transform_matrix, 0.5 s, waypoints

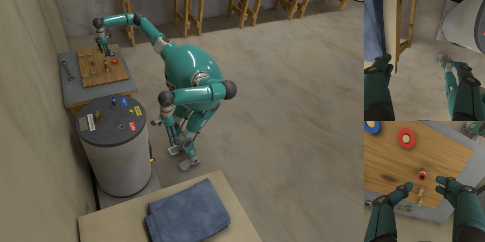R 411 -564 953, 1 0 -100, -25 97 0, 46, tips 0 -32 146, 12 31 147, -12 31 147. L 424 428 1029, 0 0 -100, 0 -100 0, 126, tips 0 75 145, 12 -74 147, -12 -74 147. Base. Camera 819 1160 2001, -38 -57 -73, -85 52 3
right matrix: -0.969 -0.247 0.007 0.411 -0.247 0.969 -0.001 -0.564 -0.006 -0.002 -1.000 0.953; gripper: 0.046; thumb: 0.000 -0.032 0.146; index: 0.012 0.031 0.147; middle: -0.012 0.031 0.147
left matrix: 1.000 0.000 0.001 0.424 0.000 -1.000 0.000 0.428 0.001 0.000 -1.000 1.029; gripper: 0.126; thumb: 0.000 0.075 0.145; index: 0.012 -0.074 0.147; middle: -0.012 -0.074 0.147
base: 0.000 0.000 0.000

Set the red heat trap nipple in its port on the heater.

right matrix: -0.969 -0.246 0.006 0.417 -0.246 0.969 -0.001 -0.574 -0.006 -0.002 -1.000 0.890; gripper: 0.044; thumb: 0.000 -0.031 0.146; index: 0.012 0.030 0.147; middle: -0.012 0.030 0.147
base: 0.000 0.000 -0.001
